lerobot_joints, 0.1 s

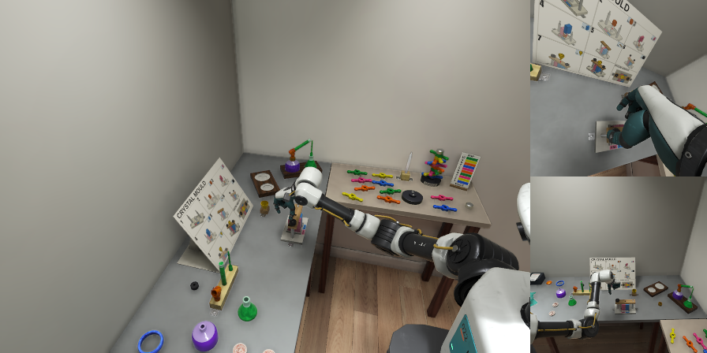R joints 28 46 87 31 -81 23, 517 -548 174, -2 2 -100, 88 -47 -3, 28, tips 15 17 124, 15 76 126, 6 44 74, -10 40 66, -22 39 59. Torso joints 361. Base. Camera 325 343 974, 24 -79 -56, -96 -27 -3
{"j1.pos": 27.5, "j2.pos": 46.0, "j3.pos": 86.9, "j4.pos": 30.7, "j5.pos": -81.3, "j6.pos": 23.5, "grip.pos": 30, "thumb_x.pos": 14.5, "thumb_y.pos": 16.6, "thumb_z.pos": 124.3, "index_x.pos": 15.3, "index_y.pos": 76.1, "index_z.pos": 125.6, "middle_x.pos": 6.5, "middle_y.pos": 43.8, "middle_z.pos": 74.3, "ring_x.pos": -10.3, "ring_y.pos": 40.4, "ring_z.pos": 66.1, "little_x.pos": -21.7, "little_y.pos": 39.0, "little_z.pos": 59.3, "t1.pos": 361.1, "forward.pos": 0.0, "left.pos": 0.0, "turn_left.pos": 0.0}

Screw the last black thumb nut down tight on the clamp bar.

{"j1.pos": 27.7, "j2.pos": 45.9, "j3.pos": 86.5, "j4.pos": 30.6, "j5.pos": -81.1, "j6.pos": 23.3, "grip.pos": 30, "thumb_x.pos": 14.7, "thumb_y.pos": 16.6, "thumb_z.pos": 124.3, "index_x.pos": 15.1, "index_y.pos": 75.9, "index_z.pos": 125.1, "middle_x.pos": 6.5, "middle_y.pos": 43.8, "middle_z.pos": 74.5, "ring_x.pos": -10.4, "ring_y.pos": 40.8, "ring_z.pos": 65.7, "little_x.pos": -21.4, "little_y.pos": 38.9, "little_z.pos": 59.2, "t1.pos": 361.1, "forward.pos": 2.4, "left.pos": -2.3, "turn_left.pos": 0.7}
